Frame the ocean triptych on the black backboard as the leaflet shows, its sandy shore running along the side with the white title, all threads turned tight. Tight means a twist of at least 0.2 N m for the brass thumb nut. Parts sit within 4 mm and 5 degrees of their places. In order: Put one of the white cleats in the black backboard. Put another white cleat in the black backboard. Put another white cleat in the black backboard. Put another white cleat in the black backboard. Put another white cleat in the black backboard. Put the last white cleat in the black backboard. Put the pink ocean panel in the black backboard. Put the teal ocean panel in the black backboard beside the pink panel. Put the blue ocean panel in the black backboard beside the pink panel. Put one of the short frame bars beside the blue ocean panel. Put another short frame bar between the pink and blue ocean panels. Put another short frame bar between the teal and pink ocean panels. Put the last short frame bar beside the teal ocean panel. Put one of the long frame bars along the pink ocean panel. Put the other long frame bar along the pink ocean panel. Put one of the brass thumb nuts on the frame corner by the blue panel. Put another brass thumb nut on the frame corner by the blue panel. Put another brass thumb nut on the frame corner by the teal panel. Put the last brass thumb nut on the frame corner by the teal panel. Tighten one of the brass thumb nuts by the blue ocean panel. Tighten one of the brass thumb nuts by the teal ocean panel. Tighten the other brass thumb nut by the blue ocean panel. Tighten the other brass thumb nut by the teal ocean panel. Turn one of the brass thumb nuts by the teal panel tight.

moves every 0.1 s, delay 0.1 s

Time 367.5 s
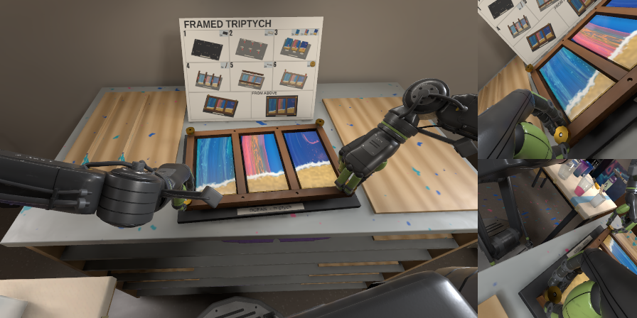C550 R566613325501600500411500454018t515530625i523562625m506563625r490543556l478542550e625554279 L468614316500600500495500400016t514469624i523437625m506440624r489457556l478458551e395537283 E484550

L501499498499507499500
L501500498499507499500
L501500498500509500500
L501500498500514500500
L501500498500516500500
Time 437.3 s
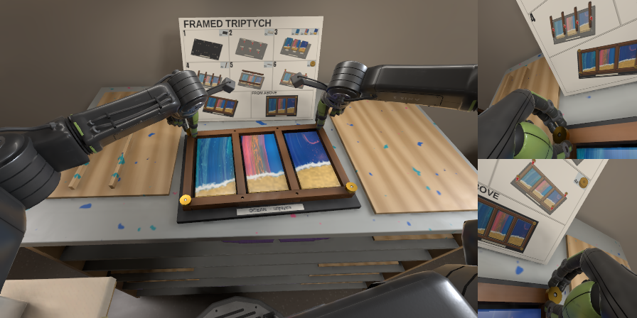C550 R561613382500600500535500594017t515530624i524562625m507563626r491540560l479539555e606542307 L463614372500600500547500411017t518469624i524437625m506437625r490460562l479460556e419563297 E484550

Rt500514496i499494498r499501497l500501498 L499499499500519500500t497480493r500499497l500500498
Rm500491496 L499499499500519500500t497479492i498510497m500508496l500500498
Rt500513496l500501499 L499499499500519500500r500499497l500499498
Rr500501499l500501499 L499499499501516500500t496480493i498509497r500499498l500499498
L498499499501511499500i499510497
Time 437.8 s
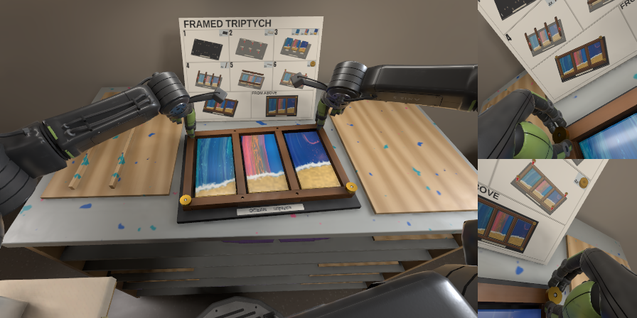C550 R561613382500600500535500594018t515530624i524562625m507563625r490541557l479540552e606542308 L463614372499600500513500401017t519468624i523437625m506437625r490459558l478460553e412564294 E484550

L499499499500507499500t495479493m500509497r500499499l500499499
Ri499495498r500501499l500501499 L499499499500506500500
L499499499500507500500
L499499499500507500500t493480493r500499499l500499499
L499499499500507500500
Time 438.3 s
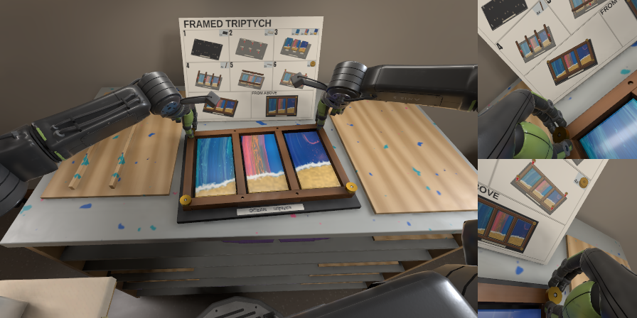C550 R561613382500600500535500594018t515530624i523562625m507563625r490542556l478542551e606542308 L463614372500600500499500400017t519468624i524437625m505437625r490458556l478459551e409564293 E484550

L499499499501507500500t492482493i499509497m501507497
L499499499501507500500
L499499499500507500500t491483494i499508498
Rt500515495i499494498r500501500 L499499499500507500500e499498500
L499499499500507500500
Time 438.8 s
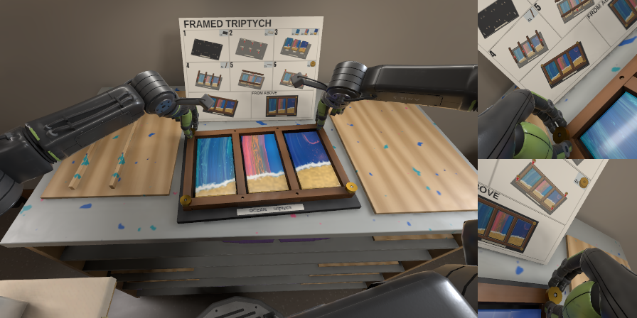C550 R561613382500600500535500594018t515530624i523562625m507563625r490542556l478542551e606542308 L463614372500600500487500401017t518469624i524436625m506437625r490457556l478458551e407565292 E484550

L499499499500507500500
L500499499501507499500
L500499499501507500500t499484495m500505498
L500499499500507500500
Rt500517495i499493498m499489495 L501499499500507500500t499485495
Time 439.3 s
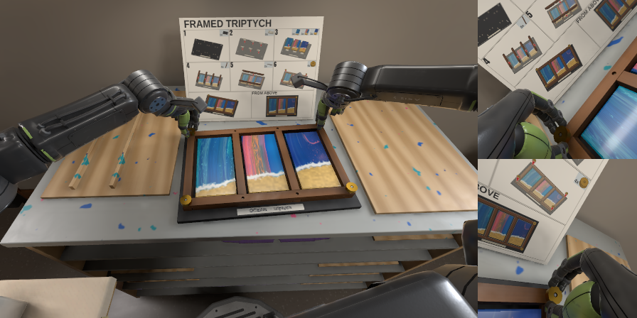C550 R561613382500600500535500594018t515530624i523562624m507563625r490543556l478542551e606542307 L463614373500600500475500403017t513469624i524436626m507438625r490457556l478458551e406564291 E484550

Rt500515496m499490496 L501499498500507500500
L501500498500510500500
Ri499494498 L501500498500515499500
R499498498 L501500498500519500500
L501500498500520500500
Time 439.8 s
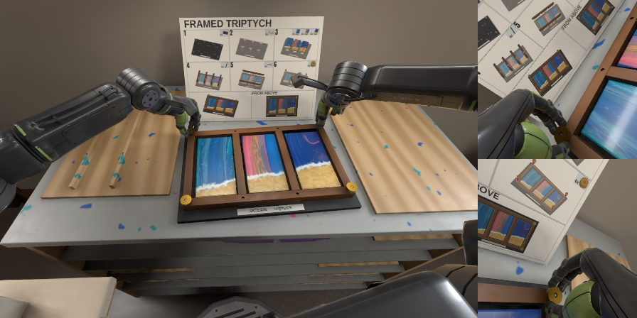C550 R561613382500600500535500594018t514530624i523562625m506563625r490543556l478542551e606542307 L463614373500600500457500410017t515469624i524435626m506439625r490457556l478458551e405565291 E484550

L501500498500517500500
Rt501518494i499492498m500488495 L501500498500512500500
Rt500514496i499494499m500490496 L502500497500509500500
Rt500516494i499493498m499489495 L502500497500507500500
Rt501519494i499492498m499488495 L501500497499507500500
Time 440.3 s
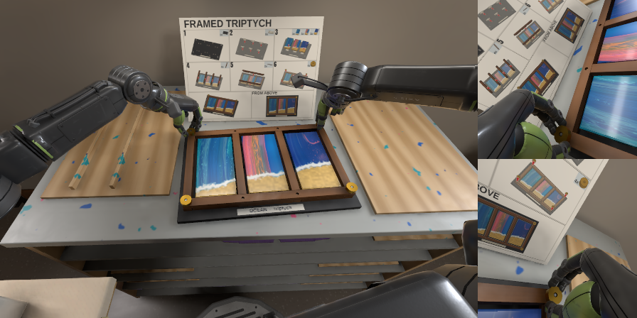C550 R561613381500600500535500594018t514530624i523562625m507563625r490543556l478542551e606542307 L463614373500600501437501422017t515469624i524435626m506439624r490457556l478458551e406566291 E484550

Rt501520493i499491497m499487494 L501500497499507500500
Rt500516495i499493498m500489495 L502500497500511500500
Rt500513496i499495498m500491496 L502500497500516500500
L501500497499516500500
Rt500515496i499494498m499490496 L502500497499512500500
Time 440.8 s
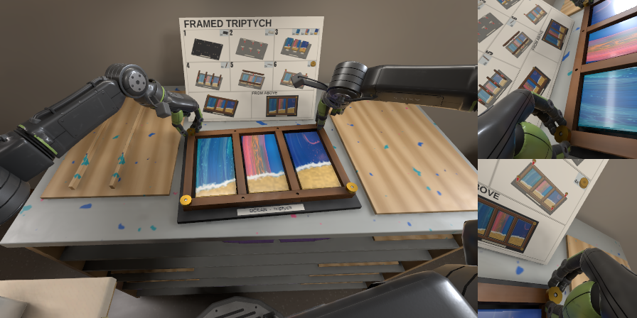C550 R561613381500600500535500594017t514530624i524562625m506563625r490543556l478542551e606542307 L463614373500600501423500436017t516469624i524435626m506439624r490457556l478458551e408568292 E484550

Rt500513496i499495498 L502500497500509500500
L499499498500499500500
Rm500490496
hold
hold
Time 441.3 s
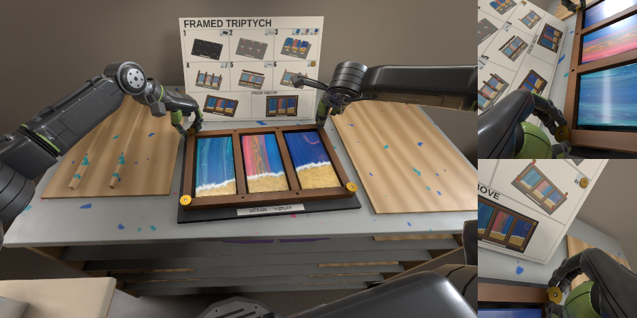C550 R561613381500600500535500594018t514530624i523562625m506563625r490543556l478542551e606542307 L463614373500600500421500439017t517469624i524435626m506439624r490457556l478458551e409568292 E484550

hold
R499498498500507500500t500514496i499494499 Lt494484495i498510497m500503499
R499498498500514500500t500515496
R499499498500518500500t501516495i499493498m500489495
R499499498500519500500t502518494i499492497m500487494
R500499498500520500500t504519494m499486494 Lt493485495
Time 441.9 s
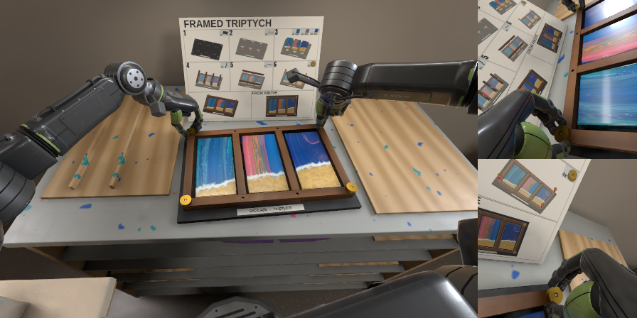C550 R561613381500600500553500585017t512531624i523561625m507564626r490543556l478542551e603542310 L463614373500600500421500439017t516468624i524435626m506439625r490457556l478458551e409568292 E484550

R500499498500521500500m499485494
R500498498500520499500 Lt493486495m501502499
R500498498500520499500t506519494
R500498497500520500500i499494498
R499498497500520500500
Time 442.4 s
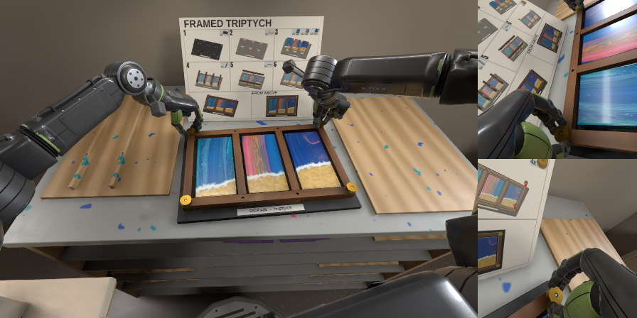C550 R561613382500600500580500560017t511531624i524560624m508565626r490543556l478542551e595541316 L463614373500600500421500439017t516468624i524435626m506439625r490457556l478458551e409568292 E484550

R499498498500520500500t507518494
R499498498500520500500
R499498497499515500500t509517494e486500508
R499498497499510500500t509517495i498495499
R499498497500507500500t509516495
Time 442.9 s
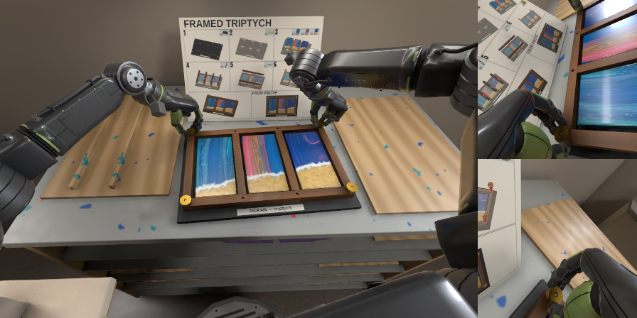C550 R561613382500600500595500532017t511531623i524560624m508565626r490543556l478542551e588542320 L463614373500600500421500439017t516468624i524435626m506439625r490457556l478458551e409568292 E484550

R499498498500507500500t509517495
R499499498500507500500
R499499497500507500500t509516495
R499498497500507500500m498485494
R498499497499507500500t509515495i499495498
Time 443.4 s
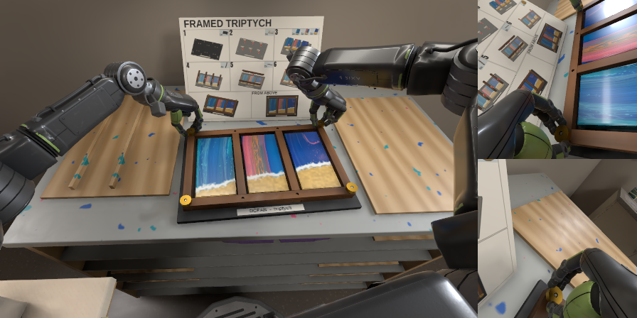C550 R561613382500600500598500521017t512531624i524560625m508565626r490543556l478542551e585542322 L463614373500600500421500439017t516468624i524435626m506439625r490457556l478458551e409568292 E484550

R498499497500508500500
R499498497500508500500t509515495
R499498498500507500500
R499498498500507500500t509517495i497493498m499485493
R499498498500507500500
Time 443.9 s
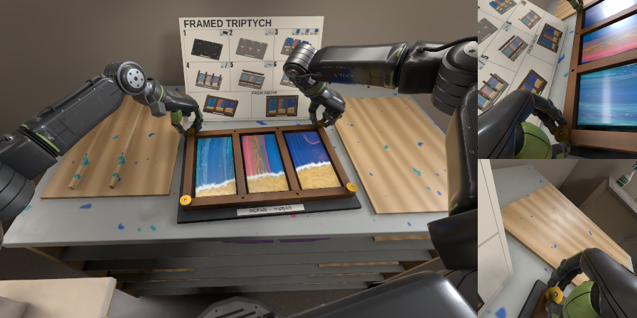C550 R561613382501600500600499508016t514531623i525561625m506564626r490543556l478542551e583543323 L463614373500600500421500439017t516468624i524435626m506439625r490457556l478458551e409568292 E484550

R499498498500507500500
R499498498500507500500
R499499498500508500500t508516495
R499499497499508501500
R499498497499507501500
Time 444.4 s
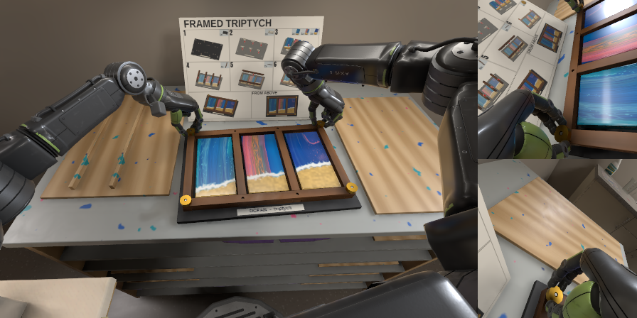C550 R561613382501600500600500496016t514531624i524561625m506564626r490543556l478542551e580544324 L463614373500600500421500439017t516468624i524435626m506439625r490457556l478458551e409568292 E484550

R498498497500507500500
R498499497500507500500
R498498497500507500500
R499498498500499500500 L499499498500500500500
hold
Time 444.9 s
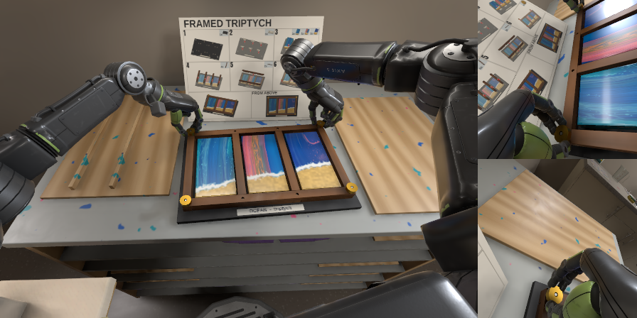C550 R561613382500600500599500486016t514531624i524561625m506564626r490543556l478542551e578545325 L463614373500600500421500439017t516468624i524435626m506439625r490457556l478458551e409568292 E484550

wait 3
Rt506511497i499496498m500490496 Lt495491497i499507498m500502499
Rt502503499i500499499m500497499 Lt498497499i500502499m500501499
Rt500499500i500501500m500501500 Lt500501500i500499500m500499500
Rt500497500i500503500m500503500 Lt500503500i500497500m500496500
Rt500495500i500507500m500505499 Lt500506500i499495500m500494500
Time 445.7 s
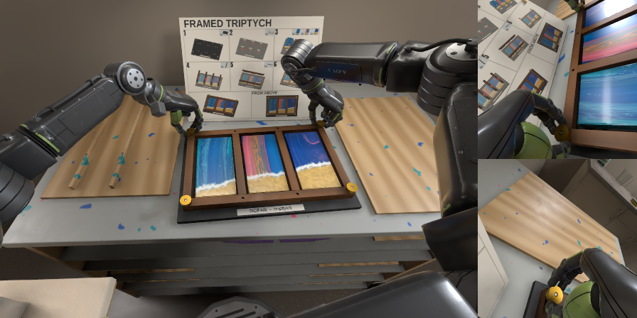C550 R561613382500600500599500489020t513530624i525562625m506566626r490543556l478542551e579544325 L462614373500600500421500439019t516470624i525433626m506438625r490457556l478458551e409568292 E484550

Rt501493500i500508500m500505499r500500503l500499501 Lt499508500i499494500m500491500r500503503l500500503
Rt501495500i499508500r500499504l501498505 Lt499506500m501492500r500502506l500501504
Ri499503500m501501500r500498507l500498504 Lt499503500m500497500r500501505l501503506
Rr500499504l501498506 Li500501499r500500503l501502503
Rr499500503 Lr500499504l500500502
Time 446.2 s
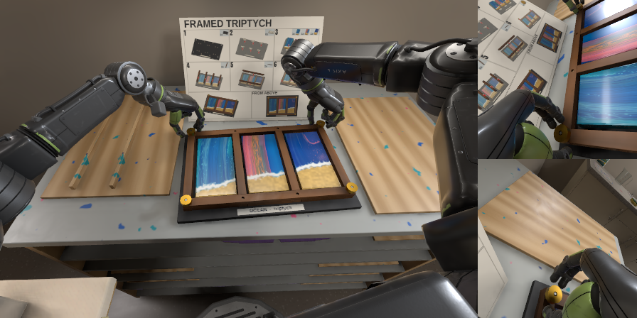C550 R561613382500600500599500489033t514523624i524572625m506571625r490541561l478540555e579545325 L463614373500600500421500439034t515477624i524427626m506428625r490459561l478460556e409568292 E484550

Rr500500502l501500504 Li500502500m500501501l501501503
Rr500500502l500500502
Lr500500502
Rt501499501r500499502l500500501 Li500501500l500500501
Rt501505500i500498500m500497499r500499501l501500500 L501499498500499500500r500501501
R500499498t501502500i500497500m500498500r500499501 L502499498500494500500
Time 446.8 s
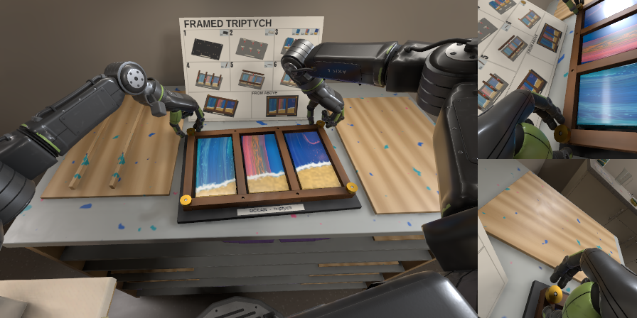C550 R561613382500600500599500489033t515523624i524571625m507571625r490541565l479539559e579545325 L463614373500600500421500439033t515477624i524429626m506430626r490459565l479461559e410568292 E484550

Rt501508499m500496499r500500499l500500499 L501499498500481500500
Rt500499500i500501500m500501500r500500501l500500501 L500499498500467500500e491502495
Rt500506499i500498500m500498500r500500499l500500499 L499499498500461500500
Rt499497501i500500501m500501501r500500501l500500501 L500499498500459500500m500501500
L500498499500458500500t500495500i500502500m500503499
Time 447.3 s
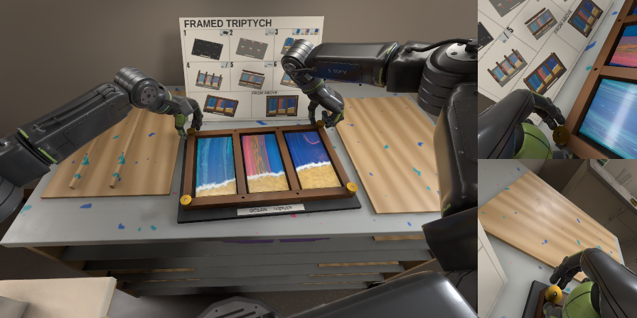C550 R562613382500600500599500489025t515529624i524568625m507568625r490540565l479539559e579545325 L463614372500600499460499409033t515477624i524430625m506430626r490460566l479461560e406568291 E484550

L501498500501461499500t501490498i500505499m500505498r500500497l500500498
L502498499501476499500t504485497i499508499m500507498l501500497
L503498499t506497500i500499500m500499500r500500501l500500501
L502498499500498500500m500497501l500500502
Lt503505501l500500502
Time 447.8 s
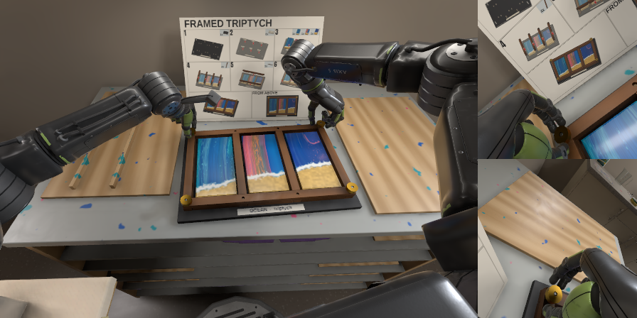C550 R562613382500600500599500489028t515525625i524569626m507568625r490541566l479539560e579545325 L463614372500600500504500400023t514472623i523433625m506434624r490460565l479461559e410567292 E484550

Lt501503501i500499500
Lt500501500
Lt499500500
hold
L499500498
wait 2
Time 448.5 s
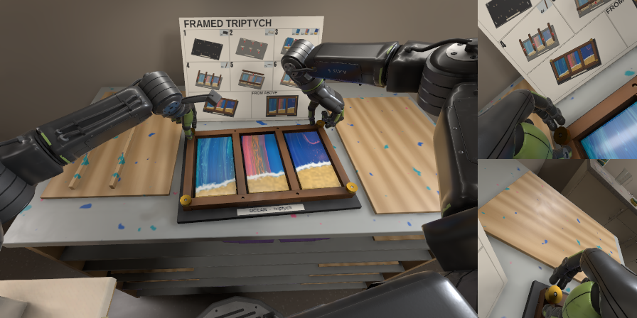C550 R561613382500600500599500489028t515525625i524569626m507568625r490541566l479539560e579545325 L463614372500600500504500400028t515475624i524431625m506432625r490460566l479461560e410567293 E484550

L499499499
hold
Rt500506500i500493500m500495500 Lt500496500i500504500m500504500
hold
Rt500506500i500493500m500495500 L499500499t500496500i500504500m500504500
Rt501504499i500496499m500498499 Lt500496500i500499500m500504500
Rt501513496i499492497m499494497r500500498l500500498 L499500498500504500500t500496500i500499500m500504500
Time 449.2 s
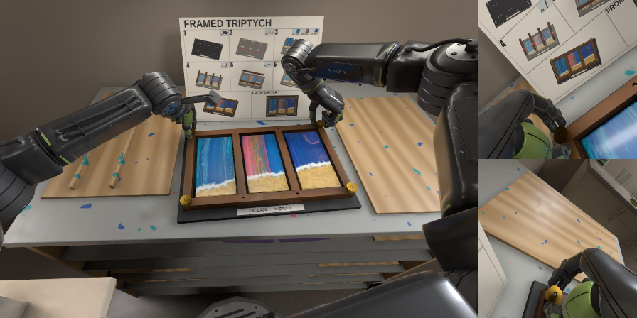C550 R562613382500600500599500489021t515529625i524564626m507565626r490541566l479539560e579545325 L463614372500600500504500400022t515472624i524434625m506436625r490460566l479461560e410567293 E484550

Rt502520493i498489496m499491496r500500497l501500497 L499500498500512500500t500495500
Rt502518494m499492497 L499500499500517500500t500495499i500504500m500502499
Rt502518494i498489497m500491497r500500497l501501497 L499500499500518500500t500485495i499509498m500507497r500500497l500500498
R499498498r500500497 L499500499500518500500t500475490i498514496m500512494l501500497
Rl501500498 L500500499500519500500t499477491i498511496m500511495
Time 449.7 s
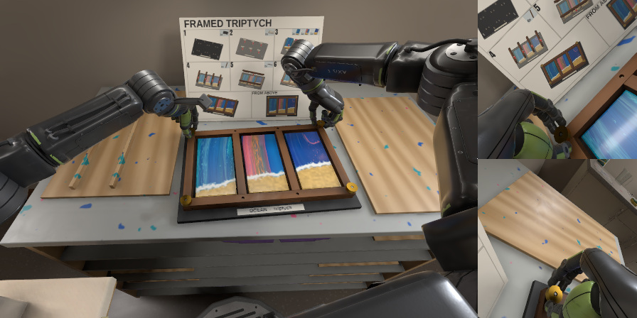C550 R562613382500600500599500489017t514531624i524563626m506564625r490540563l479539557e579545325 L463614372500600500483500401018t518469625i524435626m506438625r490460566l479461559e407568291 E484550

Rr500500497l500500498 L500500498501519500500t497479492m500509496r500500497l501499497
Rt502516495m500492497l500500498 L500500498501518500500
Rr500500497l500500498 L500500498500518500500t494480492i499511497r500500497l500500498
Rt502515495r500501497l500501498 L500500498500519500500t492480492m500509496r500500497l500500498
L501500498500516499500
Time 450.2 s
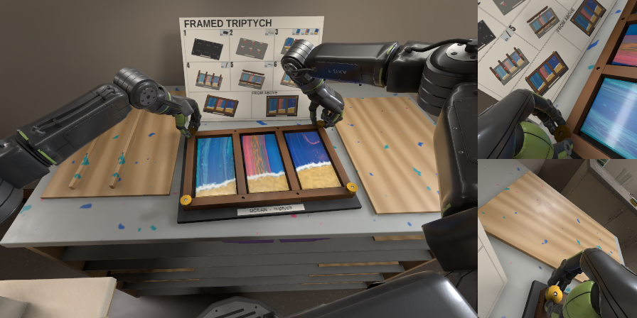C550 R562613381500600500599500489017t514531624i524563626m506564625r490540559l479540553e579545325 L463614372500600500451500413016t522468624i523435625m506439624r491460561l479460555e406568290 E484550

Ri498490497m499493498l500501499 L501500498500511500500t491479492i499512496r499499497l500499498
Rt502514496r499501499l500501499 L502500497500508500500t497480493i499513496m500507497l500499498
L502500497500507500500
L502500496499507500500
L503500496499507500500t497481493i499512496m500505498r500499499l500499499
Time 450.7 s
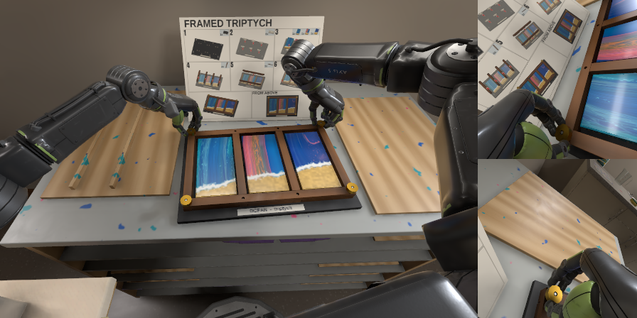C550 R562613381500600500599500489018t514531624i524563626m506564625r490542556l478541551e579545325 L463614373500600501435501424015t516467624i523434625m506441624r490459557l479459552e407569290 E484550

L500499498500500500500
hold
Lm500504498r500498499
hold
hold
Rt502513496i498491497m500494497r500501499 Lt497484494i500511497
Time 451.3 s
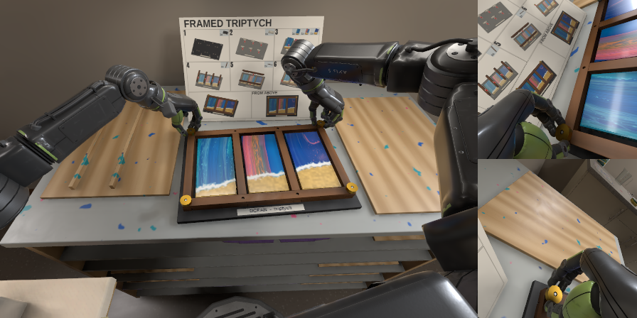C550 R562613381500600500599500489018t515531624i524563626m506564625r490542556l478542551e579544325 L462614373500600501434501425015t516468624i523434625m505441624r490457556l478458551e407570290 E484550

Rt501506499i499496499m500497499r500501500 Lt498493498i500505499m500502499
Rt500499500i500501500m500501500r500499500 Lt500501500i500499500m500499500
Rt500497500i500503500m500503500r500499500 Lt500503500i499497500m500497500
Rt500496500i500504500m500505500 L500499498t500504500i500495500m500495500
Rt500493500i500508499m500507500r500500503l500499502 Lt499507500i500494500m500491500r500502503l500501501
Rt500495500i499506499m500504500r500499504l501497503 Li501493500m501490501r500501504l500501503
Ri499503500r500501505l500498505 Li501494500m501494501r500502507l500501503
R500499499r500499506l500499503 Li501497500l501501506
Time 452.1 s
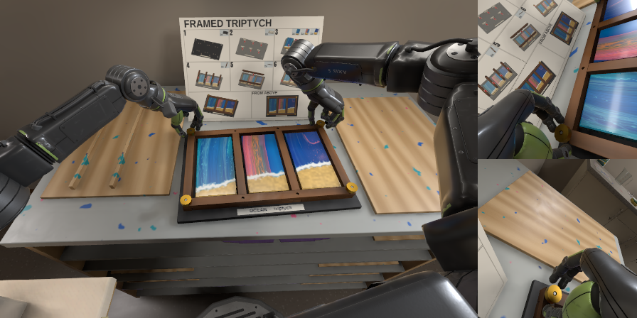C550 R561613381500600500599500489032t514524624i524571625m506571625r490541559l478540553e579545325 L462614373500600500433501426030t515475624i523427625m505432624r490458558l478459552e407570291 E484550

Ri500498500m501499500l500500502 Li500504500r500500504l501501505
Rl501500502 Lr500500502
Rt501500500r500500502 Li500505500r500500502
Ll500500501
Ri500501500m500501500l500500502 Lt500502500i500501500r500501502l500501501
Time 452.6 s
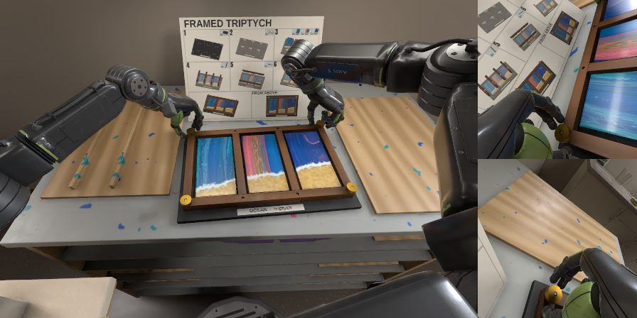C550 R561613381500600500599500489032t515523624i524570625m507570625r490540565l479539557e579545325 L462614373500600500433500426033t515476624i524428625m506430625r490459565l479460559e407570291 E484550

R500494499r500500501 L499494498t500497500i500502500m500502500r500501500
R499488498 L499488498t500501500m500499500r500501501
R497478496500496500500 L496478495500498500500m500499500
R495469493500491500500t500499500 L492468490500496500500
R492467489500483500500 L480465479500491500500
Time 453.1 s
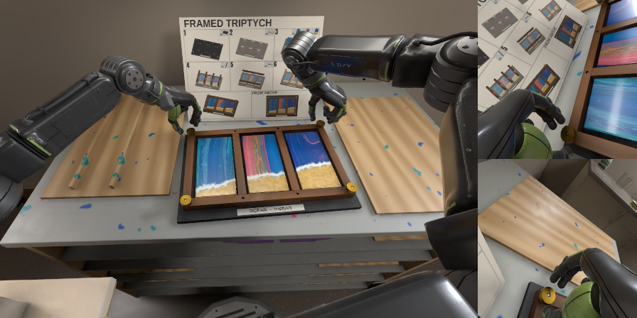C550 R561607381500600500600500493033t515523624i524571625m507571625r490540566l479539559e580542324 L461608372500600500435500424033t515477624i524429625m506429625r490460566l478461559e406567290 E484550

R488472484500474499500 L468470467500484500500
R486477482500470499500 L460475460500480500500e457488467
R485480482500468500500 L458477457500479499500e458487462
R485482482499468500500 L458478457499479499500
R486483482499469500500 L459478457499480500500
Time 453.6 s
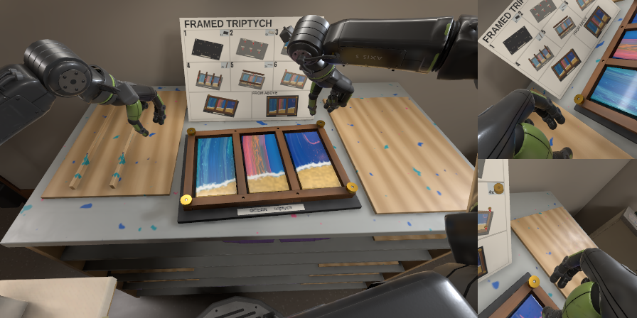C550 R554593373500600501590499543034t515523624i524571625m507571625r490540566l479539559e591534318 L443593354500600501462501407033t515478624i524430625m506429625r490460566l478461559e387560276 E484550

R486483482499469501500 L459478457499479500500
R486483482500469501500 L459478458499479500500
R485483482500468500500 L458478457499479500500
R485483482500469500500 L459478457499480500500
R486482483499469501500 L462480461499481500500
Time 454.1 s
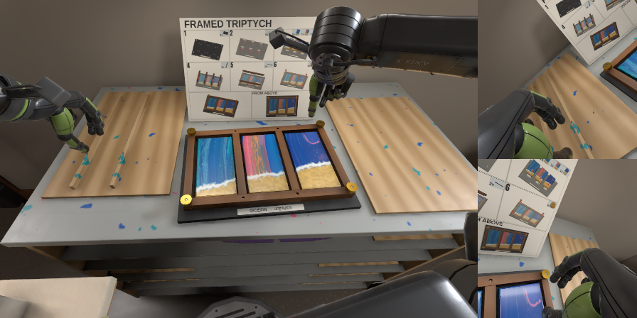C550 R546584364500600501550499587034t515523624i524571625m507571625r490540566l479539559e601533310 L421581331500600501501501400033t515478624i524430625m506429625r490460566l478461559e372555254 E484550

R486483483499469501500e515500484 L467483467499483500500
R486483483500469500500 L474486474499487500500e494492473
R486483482500469500500 L481489480499490500500e496491479
R487484484499471501500 L489493487499494500500e498497489
R489486486499474501500 Le499500496
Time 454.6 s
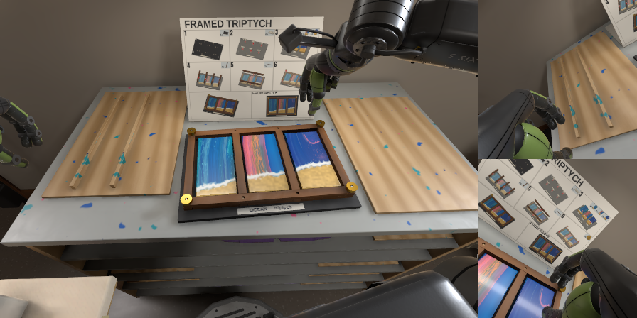C550 R538575355500600500494500600034t515522624i524571625m507571625r490540566l479539559e610533302 L406573316500600501526501404033t515478624i524430625m506429625r490460566l478461559e367551237 E484550

R493491491500483500500
R498495496500493500500
hold
L500499499
hold
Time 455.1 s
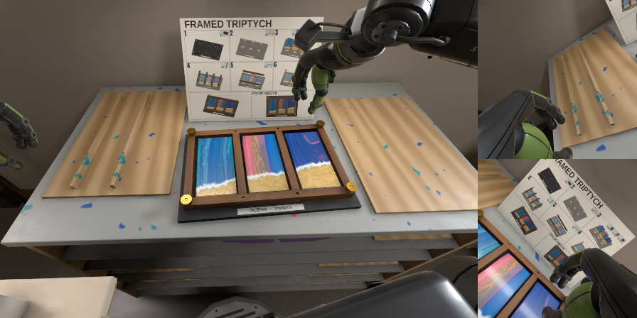C550 R536572352500600500473500596034t515522624i524571625m507571625r490540566l479539559e612534299 L406573316500600500527500404033t515478624i524430625m506429625r490460566l478461559e366551236 E484550

hold
R500500499
R501501499 L501498499
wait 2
L501499499
hold
R503502502500502500500 L504501502
R511512511500508500500 L514507512
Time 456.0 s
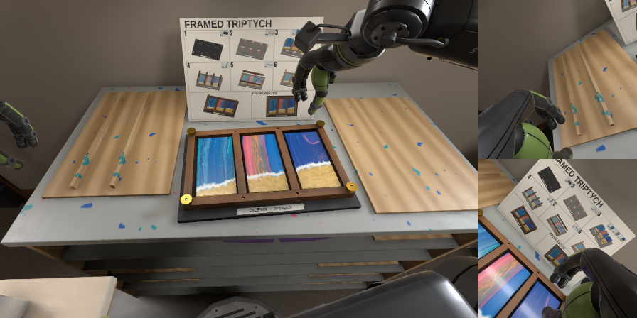C550 R536573352500600500473500596034t515522624i524571625m507571625r490540566l479539559e612535299 L406573316500600500527500404033t515478624i524430625m506429625r490460566l478461559e367550236 E484550

R520523522500513500500 L525513524500499500500
R527532530501518500500 L533517533
R531537534501521500500 L538520537500498500500
R532538536501522500500 L541521538500498500500
R530536534501521500500 L540520538500498500500e526504549
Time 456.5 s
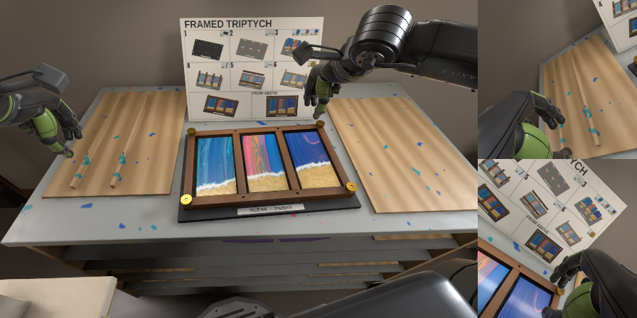C550 R547586365500600500499500600034t515522624i524571625m507571625r490540566l479539559e612539300 L420581330500600500528500404033t515478624i524430625m506429625r490460566l478461559e372553255 E484550

R526531528501518500500e492503510 L539520537501498500500
R521525524501515500500e492502510 L539520537
R516518518501512500500 L539520537501499500500
R511513512501508500500 L539521538501498500500
R505505505501504499500 L539521538501498500500
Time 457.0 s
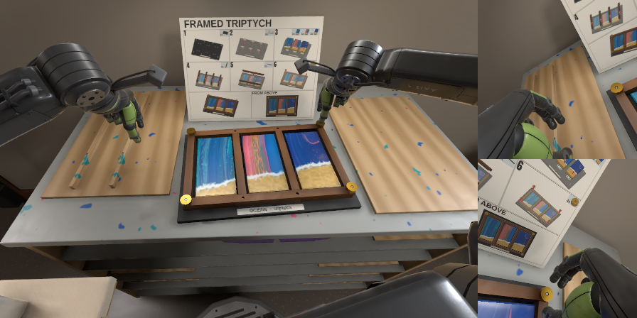C550 R560603379499600500530501595034t515522624i524571625m507571625r490540566l479539559e609542305 L441593351500600499531499405033t515478624i524430625m506429625r490460566l478461559e389556280 E484550

R501500500 L537519536501498500500
R499499498500500500500 L532517531
L526514525501499500500
L519510519
L513506513
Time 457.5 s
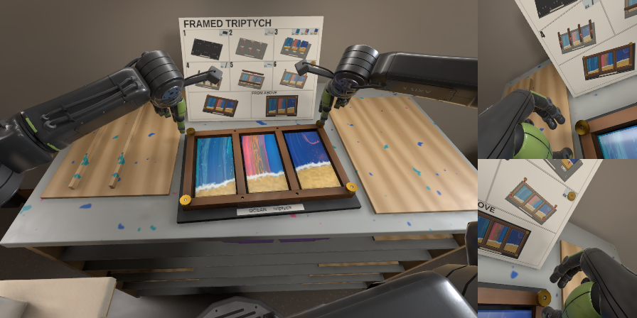C550 R561605381500600500534500594034t515522624i524571625m507571625r490540566l479539559e608543305 L460603369499600499534499406033t515478624i524430625m506429625r490460566l478461559e411561294 E484550

L506503506
hold
hold
hold
hold
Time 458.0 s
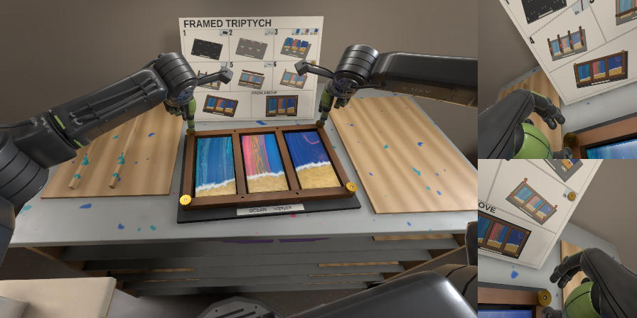C550 R561605381500600500534500594034t515522624i524571625m507571625r490540566l479539559e608543305 L464605373499600500534500406033t515478624i524430625m506429625r490460566l478461559e416562296 E484550

R499498499
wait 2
R499507499t500501500i500499500m500499500 L498508499500499499500t500499500m500501500e500501500
R500516499 L497517499t500497500i500502500r500499499
R501518499t500505499i500497499m500497499r500500499 L497518499t500498500i500501500m500502500r500499500
R500513500t500501500i500499500m500499500r500500499 L499513498t500496500i500503500r500500499
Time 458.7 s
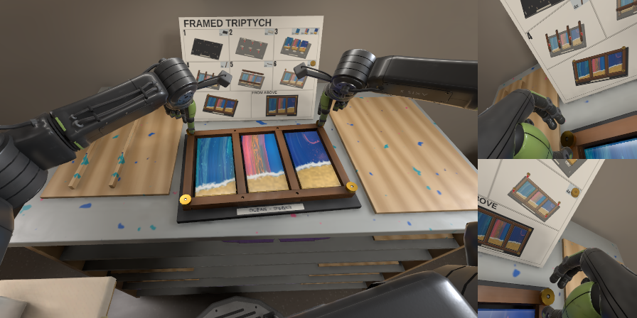C550 R561608381500600500534500594033t515523624i524571625m507570625r490540566l479539559e608544306 L464609373500600500535500406032t515477624i524430625m506430625r490460566l478461559e416563296 E484550

R499508499t500504499i500498499m500498499 L499507498501500500500t500499500i500501500r500500501
R499503499t501508499i500496500m500496499r500500497l500501498 L499503499t500496500i500503500m500502500r500500499
Rt500499500i500501500m500501500r500500501l500500501 L499501499t500502500i500500499m500499500r500500501
Rt500501500i500499500m500499500r500500501l501500500 Lt500501500i500499500m500500501
Rt499496501i500501501m500502501l500500501
